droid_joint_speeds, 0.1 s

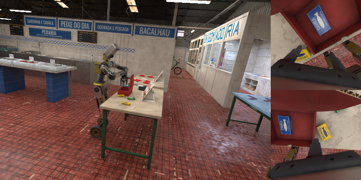R joints 65 48 -73 122 75 -97 59, 360 -166 158, 0 0 -100, 20 -98 0, 0. L joints 70 32 -89 120 70 -90 36, 328 78 114, 0 0 -100, -78 -62 0, 92. Torso joints 445. Base. Camera 711 -2341 711, -7 96 -26, 99 10 10

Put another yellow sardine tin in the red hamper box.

[-0.28, 0.54, -0.10, 0.24, -0.21, 0.34, -0.77, 0.66, 0.05, 0.34, -0.08, 0.19, 0.01, 0.11, -0.88, 0.13, 0.000, 0.000, 0.000, 0.00]
